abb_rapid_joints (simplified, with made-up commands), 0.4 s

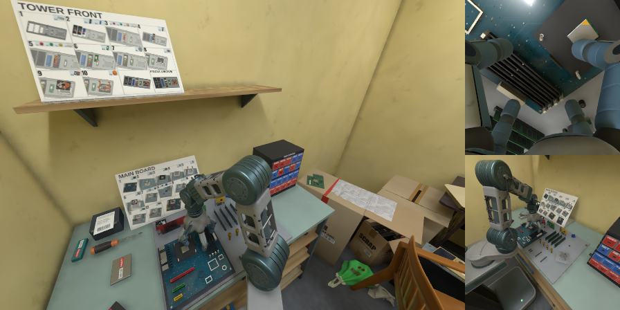R joints 36 -60 9 125 0 46 24, 478 29 70, 1 0 -100, 100 1 1, 99, tips 0 -59 158, 58 0 157, 0 59 157, -59 0 157. Torso joints 590. Base. Camera 19 118 739, 76 -44 -48, -50 -87 0
MoveAbsJ [35.9,-60.4,9.2,124.8,0.5,45.6,23.7], v10, fine, tool0;
g_MoveTo 99.2;
Set_thumb [0.0,-59.0,157.6];
Set_index [58.2,0.0,157.4];
Set_middle [0.0,59.2,157.4];
Set_ring [-58.6,0.0,157.3];
Set_torso [590.1];
Set_base [0.0,0.0,0.0];

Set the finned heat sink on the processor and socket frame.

MoveAbsJ [39.4,-59.2,5.5,124.3,0.4,49.8,16.1], v100, fine, tool0;
g_MoveTo 74.7;
Set_thumb [0.0,-47.0,157.6];
Set_index [46.4,0.0,157.4];
Set_middle [0.0,47.2,157.4];
Set_ring [-46.6,0.0,157.3];
